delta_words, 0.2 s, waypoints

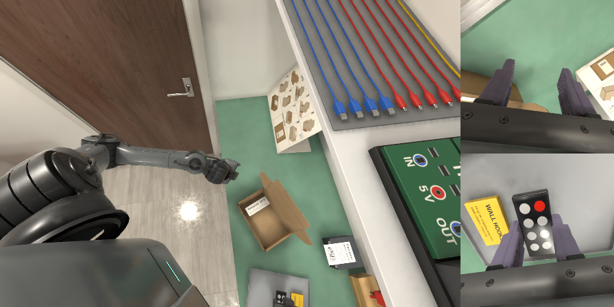R 199 910 -263, 0 100 0, -99 0 17, 39. L 15 810 257, 30 90 31, 48 -42 77, 59. Base. Camera 970, 0 92 39, 100 0 0

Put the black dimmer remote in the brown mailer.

R away 1 close 7 L right 0 B500500500
